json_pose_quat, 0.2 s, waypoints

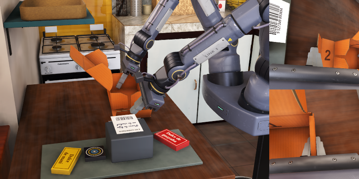R 540 -187 23, 50 -3 -87, -4 -100 1, 10. L 547 165 63, 49 -40 -77, -2 -89 45, 0. Base. Camera 763 1157 540, -20 -91 -37, -98 22 -1
{"right": {"position": [0.540, -0.187, 0.023], "rotation": [0.010, 0.966, -0.019, 0.259], "gripper": 0.010}, "left": {"position": [0.547, 0.165, 0.063], "rotation": [0.228, 0.940, 0.050, 0.249], "gripper": 0.000}, "base": [0.000, 0.000, 0.000]}

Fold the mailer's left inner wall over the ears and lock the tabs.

{"right": {"position": [0.541, -0.189, 0.013], "rotation": [0.010, 0.963, -0.016, 0.269], "gripper": 0.009}, "left": {"position": [0.546, 0.143, 0.069], "rotation": [0.307, 0.918, 0.067, 0.241]}}
